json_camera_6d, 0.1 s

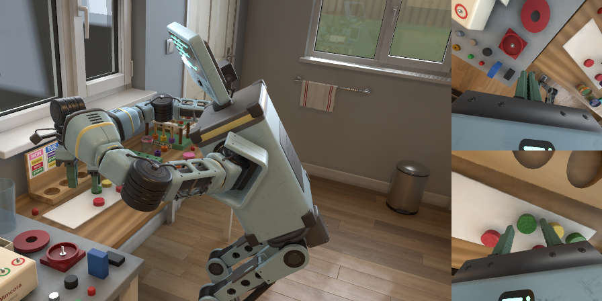R -507 137 1601, -9 92 39, -16 -40 90, 54. L -423 89 1131, -9 92 38, -5 -39 92, 3. Base. Camera 832, 9 -92 -39
{"right": {"position": [-0.507, 0.137, 1.601], "rotation": [-0.984, -0.020, -0.179, -0.156, -0.402, 0.902], "gripper": 0.054}, "left": {"position": [-0.423, 0.089, 1.131], "rotation": [-0.995, -0.063, -0.078, -0.048, -0.388, 0.920], "gripper": 0.003}, "base": [0.000, 0.000, 0.000]}

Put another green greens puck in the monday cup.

{"right": {"position": [-0.508, 0.144, 1.604], "rotation": [-0.983, -0.021, -0.180, -0.156, -0.402, 0.902], "gripper": 0.054}, "left": {"position": [-0.423, 0.089, 1.131], "rotation": [-0.995, -0.063, -0.078, -0.048, -0.388, 0.920], "gripper": 0.006}, "base": [0.000, 0.000, 0.000]}
